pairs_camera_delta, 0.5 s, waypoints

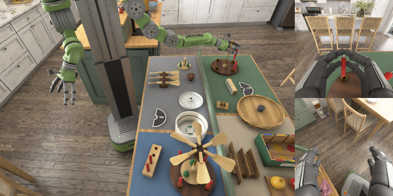R -436 -10 844, -35 90 26, -74 -44 51, 126, tips 18 -74 147, 18 74 147, -18 74 147, -18 -74 147. L 691 -376 1268, 96 26 8, -14 72 -68, 0, tips 18 8 146, 18 -5 146, -18 -13 147, -18 13 146. Base. Camera 839, -8 -70 -71

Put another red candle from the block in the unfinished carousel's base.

R: position x=+0 y=+0 z=+0 rotation rx=+0.1 ry=+0.0 rz=+0.0 middle middle_x=+0 middle_y=+0 middle_z=+0 | L: position x=+0 y=+4 z=+1 rotation rx=+0.0 ry=-0.1 rz=+0.0 grip=+1 thumb thumb_x=+0 thumb_y=-3 thumb_z=+0 index index_x=+0 index_y=+4 index_z=-2 middle middle_x=+0 middle_y=+6 middle_z=-2 ring ring_x=+0 ring_y=-6 ring_z=-2 | base forward=+0 left=+0 turn_left=+0.0
